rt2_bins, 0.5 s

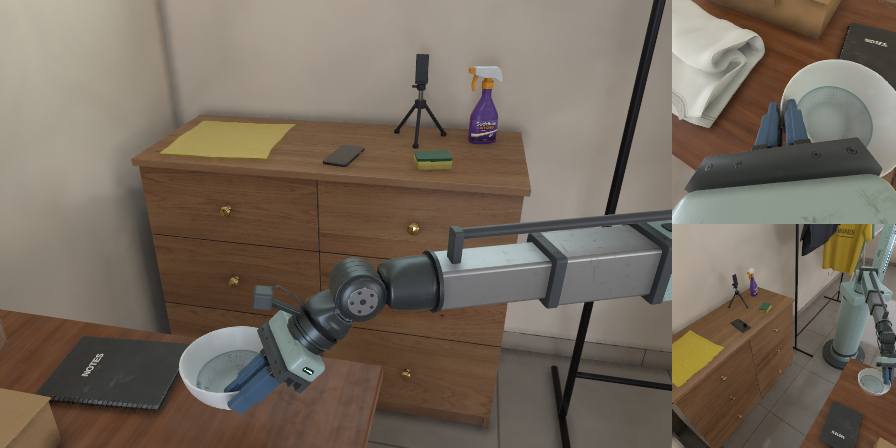R 927 -321 112, 74 -21 -64, -17 -98 12, 12. Camera 1100 229 663, -46 -76 -46, -85 52 -2

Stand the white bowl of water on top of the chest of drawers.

0 119 114 132 129 129 124 254
